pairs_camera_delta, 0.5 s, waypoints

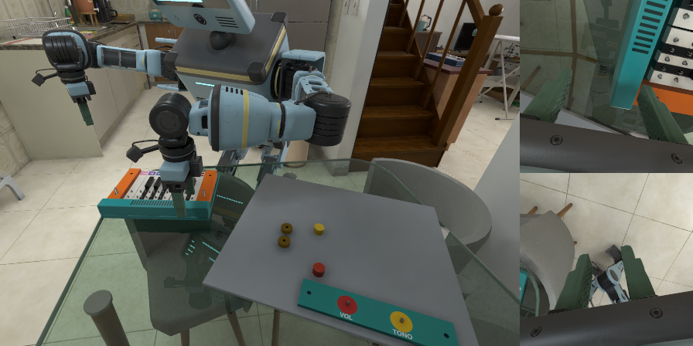R -555 -174 863, -2 83 56, -61 -45 65, 32. L -172 64 622, -2 83 55, 2 -55 83, 71. Base. Camera 479, 2 -83 -55

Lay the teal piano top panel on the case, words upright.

R: position x=+0 y=+0 z=+0 | L: position x=+78 y=+27 z=-38 rotation rx=+1.1 ry=-28.2 rz=-19.0 | base forward=+0 left=+0 turn_left=+0.0
